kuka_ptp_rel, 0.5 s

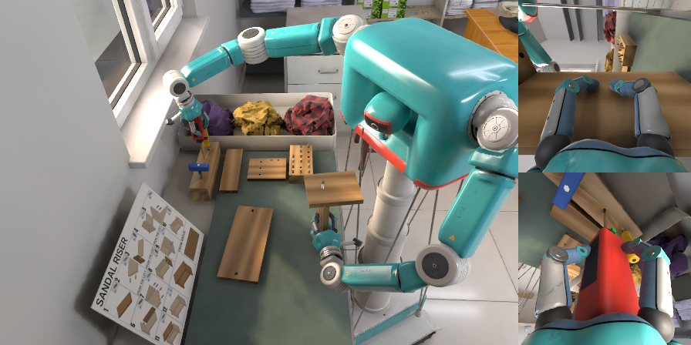R joints 61 58 -66 51 -95 93 -55, 493 -516 242, -26 -7 -96, -49 -85 19, 36, tips 0 -33 122, 38 0 122, 0 16 122, -11 0 123. L joints 33 23 -74 62 -24 64 97, 290 -9 135, -35 -94 1, -67 24 -70, 19, tips 0 19 121, 20 0 122, 0 -14 122, -13 0 122. Torso joints 633. Base. Camera 755 663 1090, -27 -68 -68, -90 43 -7

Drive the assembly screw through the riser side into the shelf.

R: PTP_REL {A1 0.22, A2 0.77, A3 0.17, A4 1.61, A5 0.23, A6 0.61, A7 0.93}
R: GRIP(21.4)
L: PTP_REL {A1 -0.02, A2 0.03, A3 0.00, A4 0.06, A5 -0.01, A6 -0.02, A7 0.00}
L: GRIP(4.3)
